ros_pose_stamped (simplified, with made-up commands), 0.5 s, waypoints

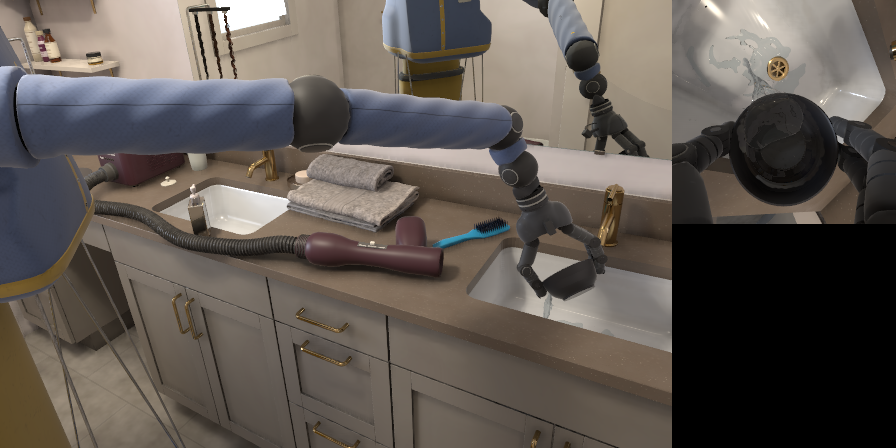R 1150 -151 42, 36 -26 -90, 91 -11 40, 102, tips 0 -64 176, 15 61 178, -15 61 178. Camera 532 -1029 709, 13 88 -45, 98 -19 -9
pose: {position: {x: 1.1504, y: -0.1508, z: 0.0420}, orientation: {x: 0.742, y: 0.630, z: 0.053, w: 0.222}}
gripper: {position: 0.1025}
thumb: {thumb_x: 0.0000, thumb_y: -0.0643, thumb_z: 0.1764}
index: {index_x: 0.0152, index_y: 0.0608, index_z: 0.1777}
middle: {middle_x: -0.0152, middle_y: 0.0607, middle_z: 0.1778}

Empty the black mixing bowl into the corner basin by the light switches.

pose: {position: {x: 1.1345, y: -0.1377, z: 0.0687}, orientation: {x: 0.651, y: 0.668, z: 0.006, w: 0.361}}
gripper: {position: 0.0878}
thumb: {thumb_x: 0.0000, thumb_y: -0.0493, thumb_z: 0.1767}
index: {index_x: 0.0152, index_y: 0.0467, index_z: 0.1773}
middle: {middle_x: -0.0152, middle_y: 0.0467, middle_z: 0.1774}
